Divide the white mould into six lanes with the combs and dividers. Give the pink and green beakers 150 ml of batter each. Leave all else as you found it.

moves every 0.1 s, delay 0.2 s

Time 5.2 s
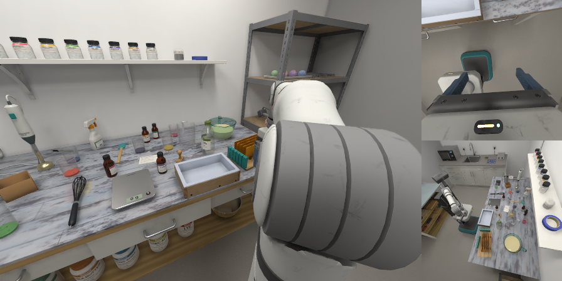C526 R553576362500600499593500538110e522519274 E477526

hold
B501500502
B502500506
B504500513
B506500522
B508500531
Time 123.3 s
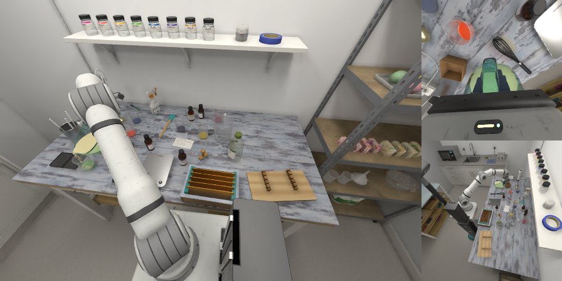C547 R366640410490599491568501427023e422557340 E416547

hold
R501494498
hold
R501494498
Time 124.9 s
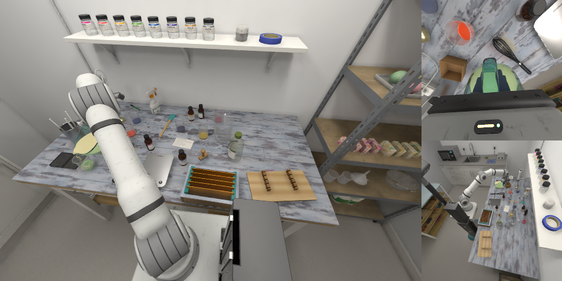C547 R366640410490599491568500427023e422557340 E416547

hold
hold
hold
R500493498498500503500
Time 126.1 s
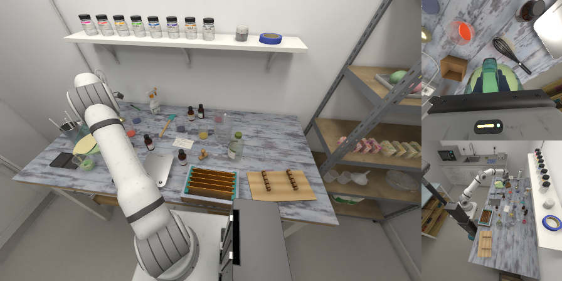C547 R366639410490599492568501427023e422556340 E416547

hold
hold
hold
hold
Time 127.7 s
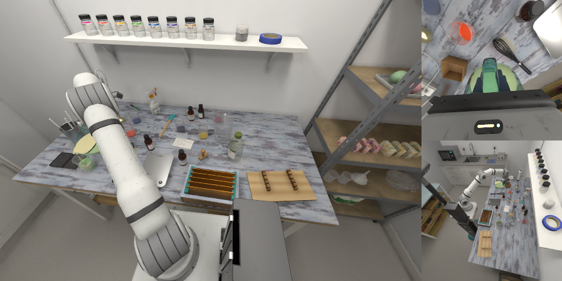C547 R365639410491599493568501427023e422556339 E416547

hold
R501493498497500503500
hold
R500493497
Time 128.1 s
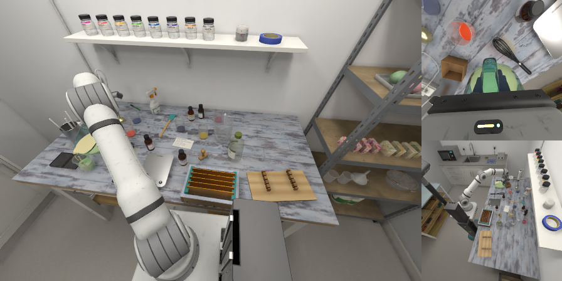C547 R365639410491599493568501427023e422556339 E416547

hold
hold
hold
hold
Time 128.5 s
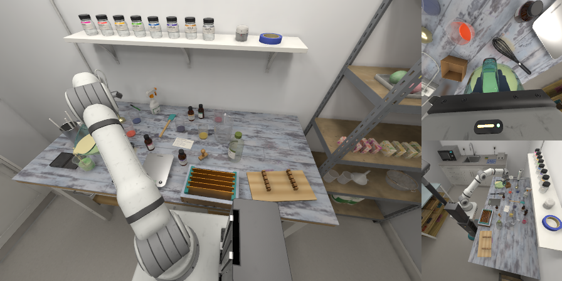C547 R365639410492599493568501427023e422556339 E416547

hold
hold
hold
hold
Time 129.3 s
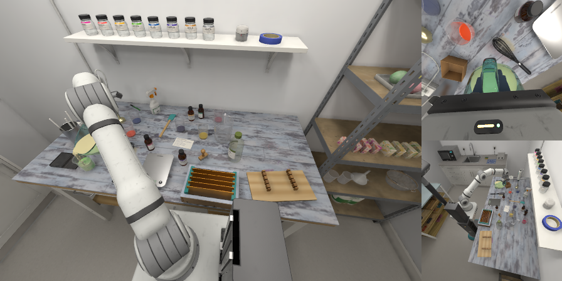C547 R365638410492599493568501427023e422556339 E416547

hold
hold
hold
hold
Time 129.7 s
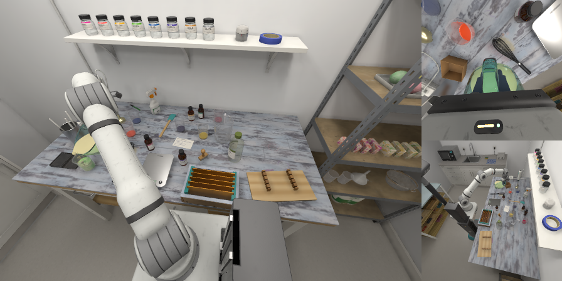C547 R365638410492599493568500427023e422556339 E416547

hold
hold
hold
hold
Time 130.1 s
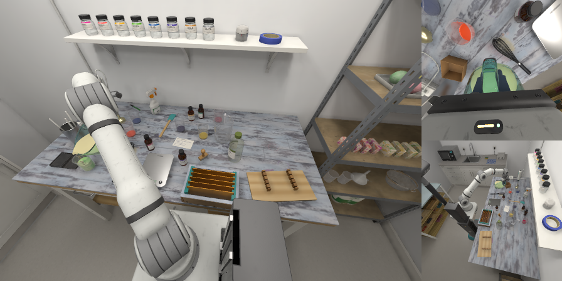C547 R365638410492599493568500427023e422556339 E416547

hold
hold
hold
hold
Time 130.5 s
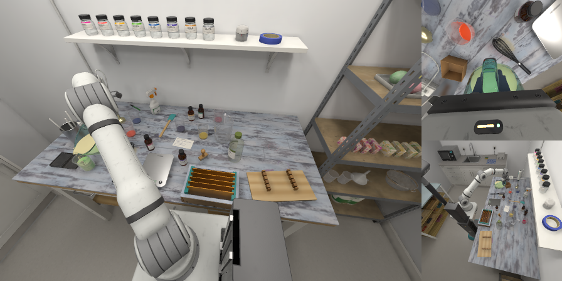C547 R365638410492599493568500427023e422556339 E416547

hold
hold
hold
hold
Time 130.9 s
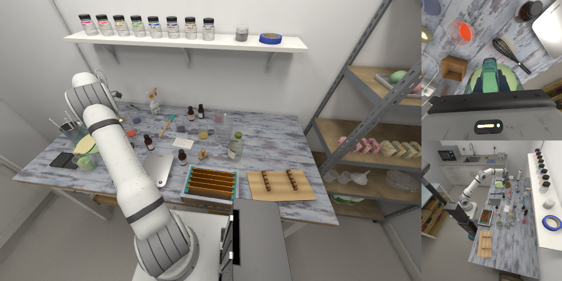C547 R365638410492599493568500427023e422556339 E416547

hold
hold
hold
R501496499496500505500
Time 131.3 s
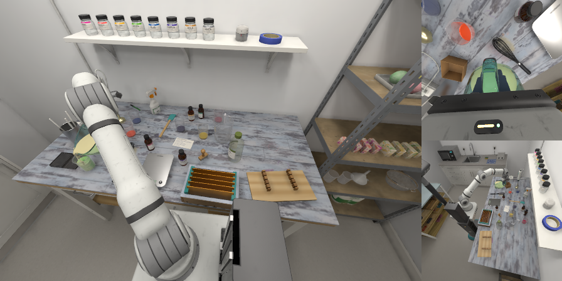C547 R365638410492599493568500427023e422556339 E416547

R502498500495500506500
R503500501494500507500
R503501501494500507500
R502500500494500507500
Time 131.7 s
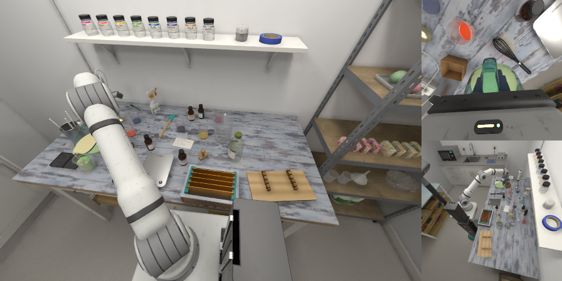C547 R366639410489599491568501427023e423557340 E416547

R502499499494501506500
R501497499495500505500
hold
R501494498497500504500
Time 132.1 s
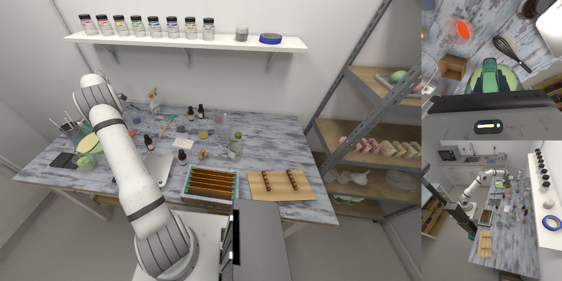C547 R366642411485598487568501427023e424559342 E416547

hold
hold
hold
hold
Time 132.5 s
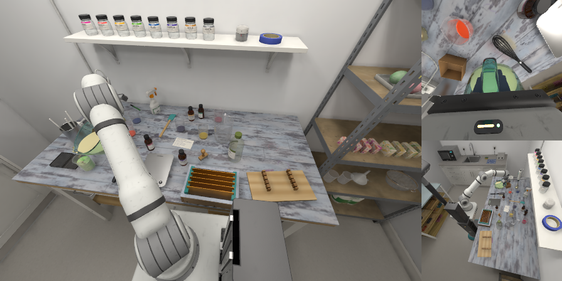C547 R366642411485598487568501427023e424558342 E416547

hold
hold
hold
hold
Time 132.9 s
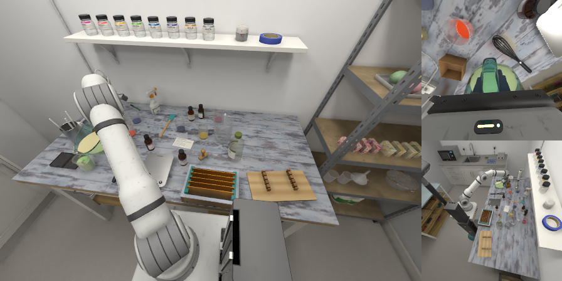C547 R366642411485598487568501427023e424558342 E416547

hold
hold
hold
R501495499496500504500
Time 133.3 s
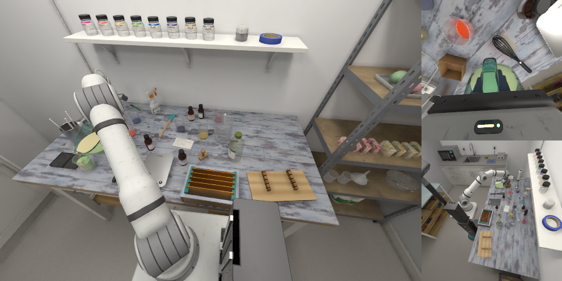C547 R366642411485598487568501427023e424558342 E416547

R501496500495500505500
R503497501494500507500
R505497501493500508500
R508498502491498510500
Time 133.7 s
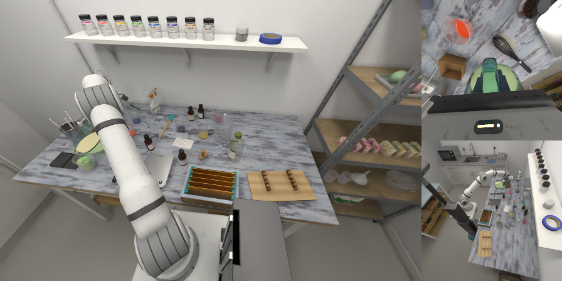C547 R366642411483597485568501427023e424559343 E416547

R509497502490496511500
R511495503490494510500
R513492502491492509500
R515488500492490508500
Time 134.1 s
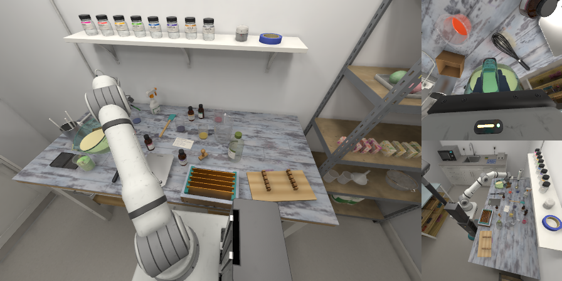C547 R369643412474593475571501430023e428563348 E416547

R516485498494488507500
R517483497495486505500
R516481496496485504500
R516482496496485504500
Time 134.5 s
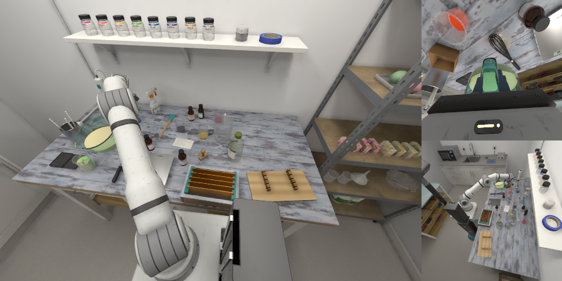C547 R375640413474590465582501443023e430566351 E416547

R516482496496486504500
R518482495496486503500
R518482496496485502500
R518483496495485502500
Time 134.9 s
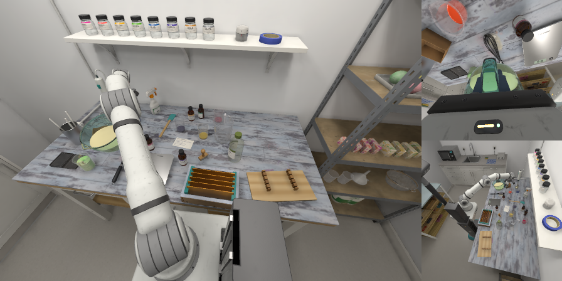C547 R382634412482590460593503464023e432566352 E416547

R518485496495485503500
R520486496496486502500
R520486495496486501500
R520487495495485501500
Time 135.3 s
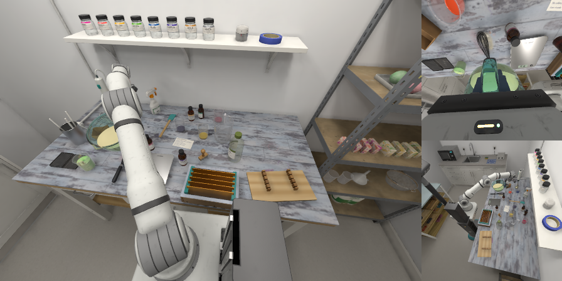C547 R389630411491590457599504488023e433565351 E416547

R520491496494485501500
R521492496495485501500
R522492496495486500500
R523492496495486500500
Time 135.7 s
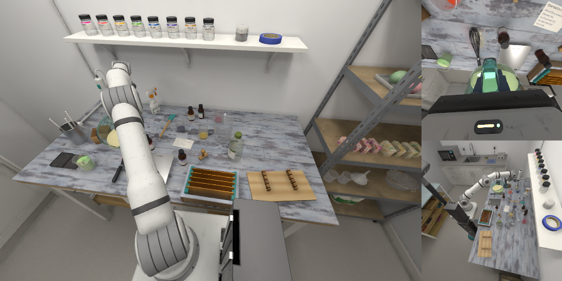C547 R398627411501590456599504511023e434562351 E416547

R523495497494486499500
R523496499495485499500
R523495499495485499500
R523495499495486499500
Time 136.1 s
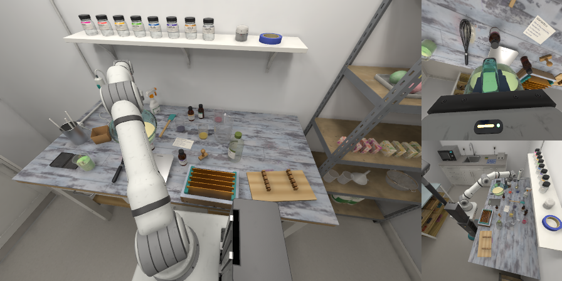C547 R407626410511590458594505534023e436559349 E416547

R523495500495486498500
R522496501496485497500
R520496502496486497500
R514495500495492497500
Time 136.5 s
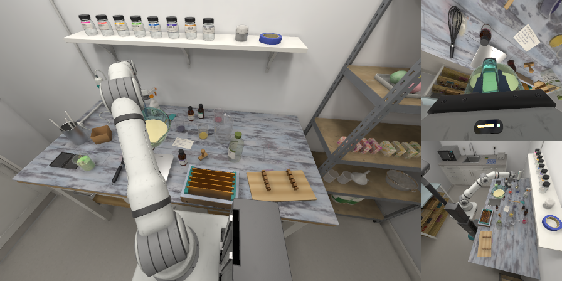C547 R416626411519591462583505555023e438555348 E416547

R506495499495498497500
hold
hold
R502495497496500494500
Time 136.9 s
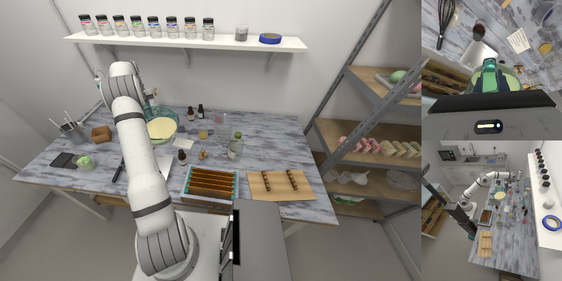C547 R420626412523591464577506564023e439554347 E416547

R502494497496500493500
R501495498496500493500
hold
R506495499496496496500
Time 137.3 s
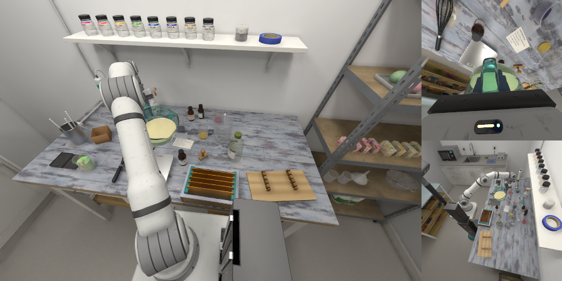C547 R420626412526590464577503563023e438555348 E416547

R514495502496490496500
R521495504495486495500
R522495505495485496500
R521495507496485497500
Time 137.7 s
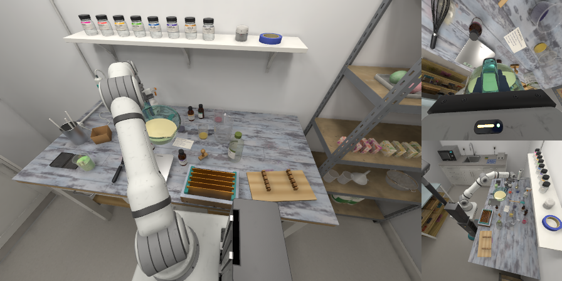C547 R424626413531589467570501571023e439554347 E416547

R521495507496485496500
R521495508496485495500
R520495509496485496500
R519495510497485496500
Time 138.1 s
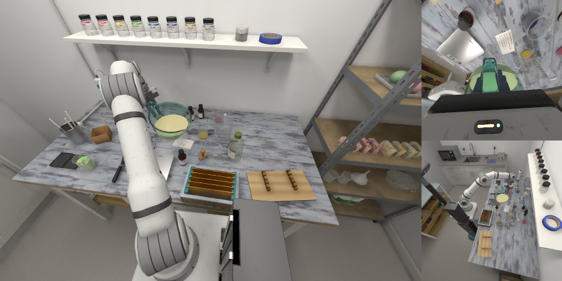C547 R432626417538589475552502586023e441552346 E416547

R519495510497485495500
R518495511498485495500
R518495512498486495500
R518495512498486495500
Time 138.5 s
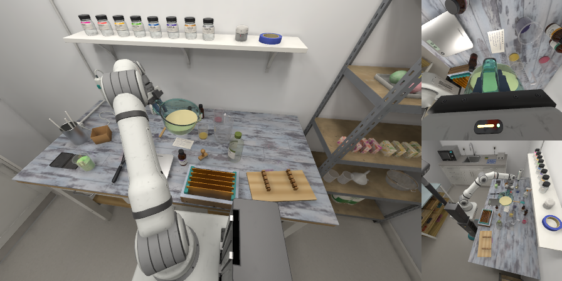C547 R440626422543589484530503595023e444550345 E416547

R517495512499485495500
R517496513499484495500
R517496512499485494500
R517497513500486494500
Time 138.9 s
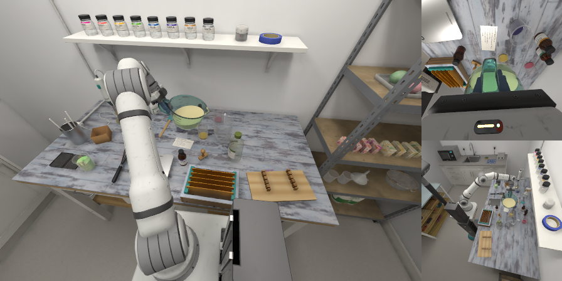C547 R447627428544589494506503600023e447548345 E416547

R515498513500485495500
R516498513500485495500
R516498513501485494500
R515499513501485494500
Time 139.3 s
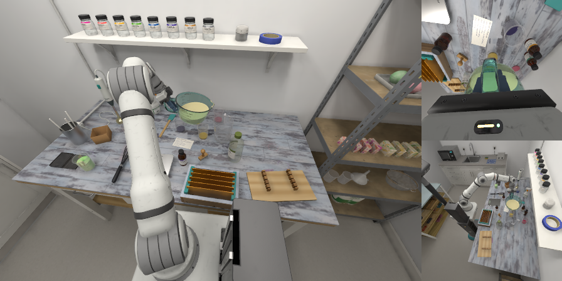C547 R453628434544590504483504598023e450546345 E416547

R514499513501485495500
R514500513501486495500
R515501513502488496500
R514501513501489497500
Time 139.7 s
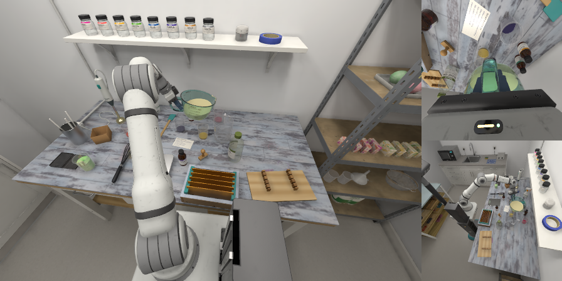C547 R460631440542590514460504592023e454546345 E416547

R513501511501491498500
R512501510501494498500
R511500508501496498500
R508498505501498498500
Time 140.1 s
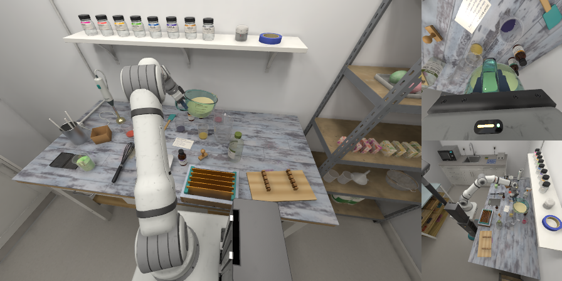C547 R465634445536591519446504584023e458548347 E416547

R505496503
R503495501
R501494500503500496500
hold
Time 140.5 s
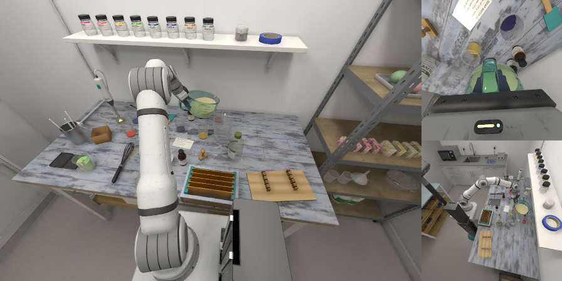C547 R468635447533593518443504582023e459549349 E416547

R501493499505500495500
hold
R500494499
hold
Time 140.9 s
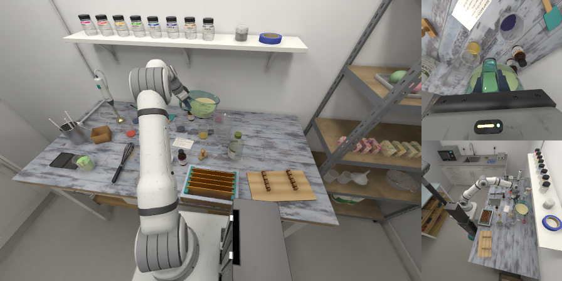C547 R468635447533592519443503582023e459549348 E416547

hold
hold
hold
hold
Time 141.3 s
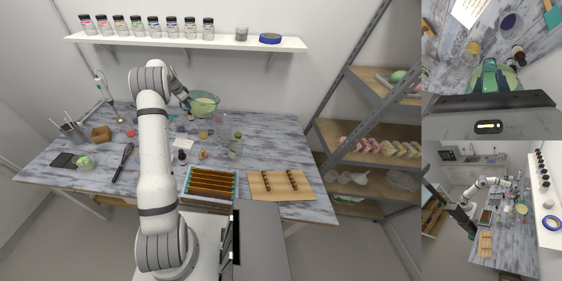C547 R468636447533593519443503582023e459549348 E416547

hold
hold
hold
hold
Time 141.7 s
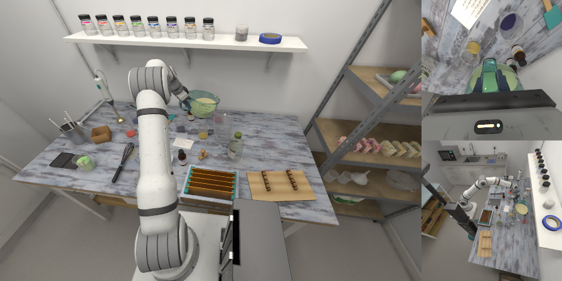C547 R468636447533593519443503582023e459549348 E416547

hold
hold
hold
hold
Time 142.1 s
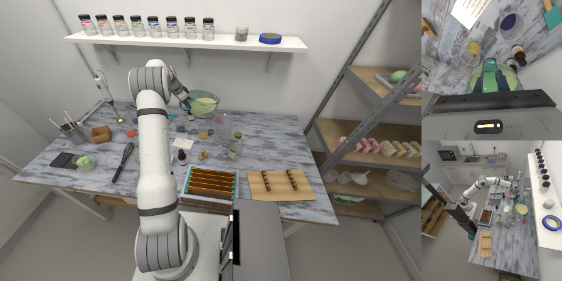C547 R468636447533593519443503582023e459549348 E416547

hold
hold
hold
hold
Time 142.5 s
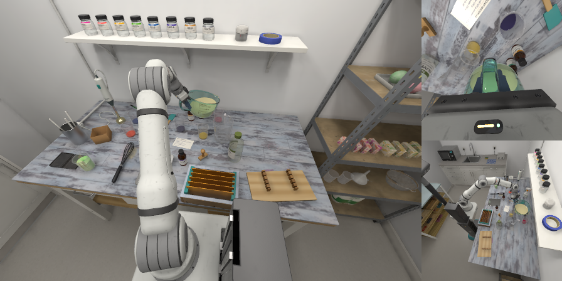C547 R468636447533593519443503582023e459549348 E416547

hold
hold
hold
hold
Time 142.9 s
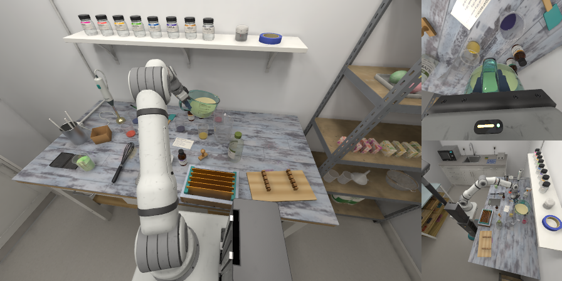C547 R468635447533593519443503582023e459549348 E416547

R501493500
R501491499
R501489499
R501487499
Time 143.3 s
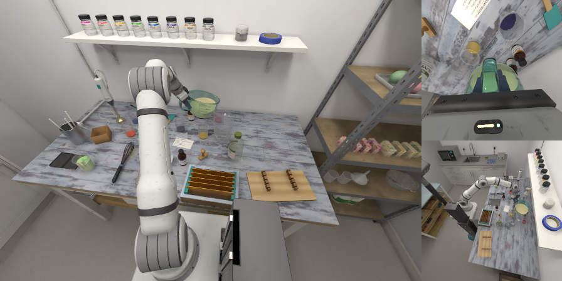C547 R468635447533593519443503582023e459549348 E416547

R500486500
R500485500
R500485499
R501486499
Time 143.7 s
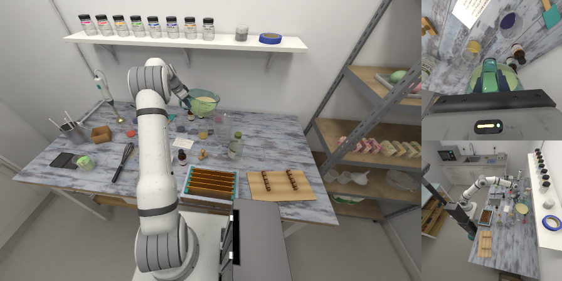C547 R468632447533593519443503582023e459548347 E416547

R501489500505500495500
R501491500506500495500
hold
R501493499504500496500
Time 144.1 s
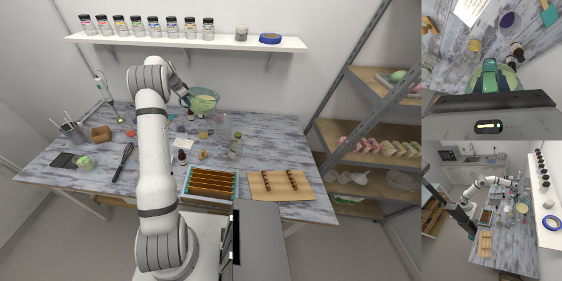C547 R468630447533592521443502582023e459546346 E416547

R501494500504500495500
hold
hold
R500494499504500496500
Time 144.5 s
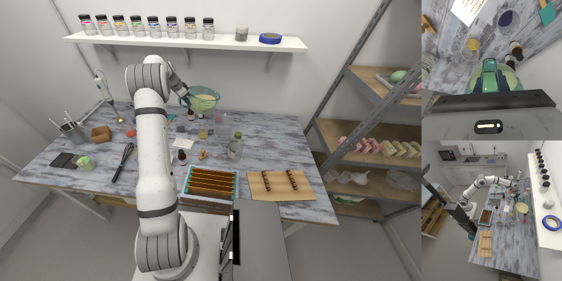C547 R468629447534591523443501582023e459546345 E416547

hold
hold
hold
hold
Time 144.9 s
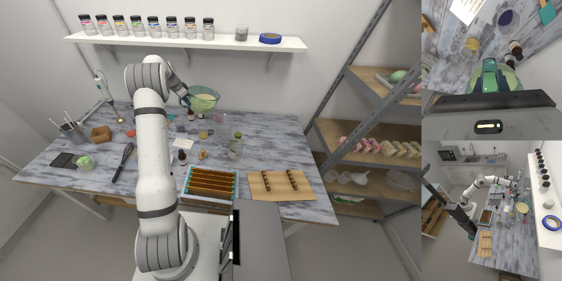C547 R468629447533591523443500582023e459545345 E416547

hold
hold
hold
hold
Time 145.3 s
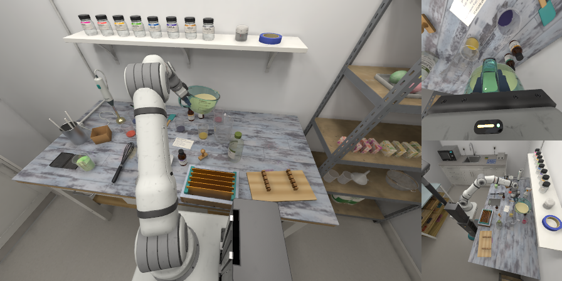C547 R468629447533591523443500582023e459545345 E416547

hold
R501495499503500496500
R501496499502500497500
R501496500
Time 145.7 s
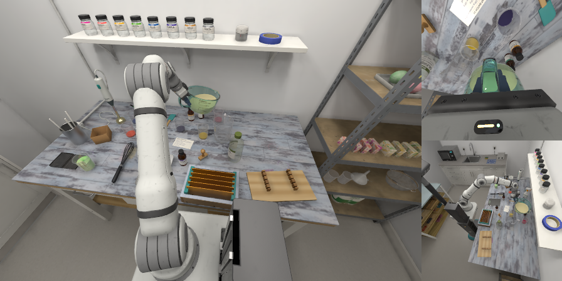C547 R468629447533591523443500582023e460545345 E416547

R502497500502501497500
R502497500502501498500
R502498499501500498500
R503497500501500498500
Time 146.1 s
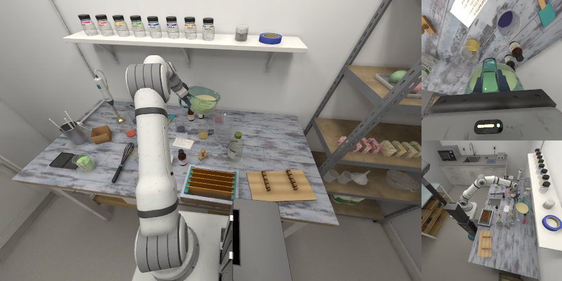C547 R468630447531593522443500582023e460546346 E416547

R502497500
R502497500502500498500
R502497500502500498500
R502498500501500498500
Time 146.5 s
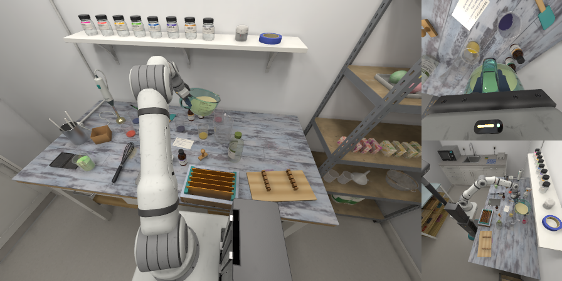C547 R469632447528594519443500582023e461547347 E416547

R502497501501500497500
R502497501501500498500
R503498500502500498500
R504498500502501498500
